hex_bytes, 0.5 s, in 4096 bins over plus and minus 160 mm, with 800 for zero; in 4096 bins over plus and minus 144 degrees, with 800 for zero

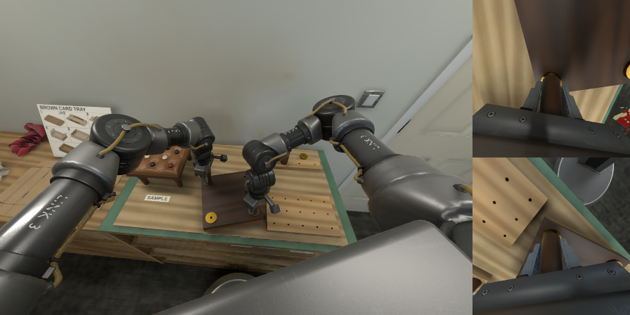R 74 632 288, 0 100 0, -65 0 -76, 36. L -134 632 435, 0 100 0, -22 0 -97, 36. Base. Head -16 49. Camera 744, 0 75 66, 100 0 0

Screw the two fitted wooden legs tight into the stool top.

80080080080080087692C7FC80C801800800871932800800800800800
